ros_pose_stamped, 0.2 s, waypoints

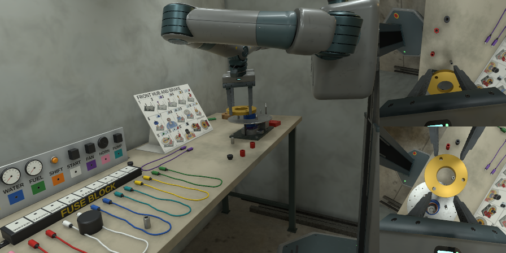R 437 -154 162, -6 23 -97, 98 20 -1, 71. L 410 -15 161, 5 -22 -97, 98 21 0, 71. Base. Camera 130 1095 394, 42 -88 -24, -91 -41 -9
right_pose: {position: {x: 0.4372, y: -0.1543, z: 0.1623}, orientation: {x: -0.627, y: -0.769, z: -0.072, w: 0.095}}
right_gripper: {position: 0.0711}
left_pose: {position: {x: 0.4098, y: -0.0150, z: 0.1615}, orientation: {x: 0.626, y: 0.772, z: -0.072, w: 0.089}}
left_gripper: {position: 0.0709}
base: {forward: 0.0000, left: 0.0000, turn_left: 0.000}

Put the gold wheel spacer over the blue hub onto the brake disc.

right_pose: {position: {x: 0.4357, y: -0.2029, z: 0.1708}, orientation: {x: -0.604, y: -0.786, z: -0.077, w: 0.105}}
right_gripper: {position: 0.0701}
left_pose: {position: {x: 0.4027, y: -0.0779, z: 0.1714}, orientation: {x: 0.604, y: 0.786, z: -0.079, w: 0.104}}
left_gripper: {position: 0.0699}
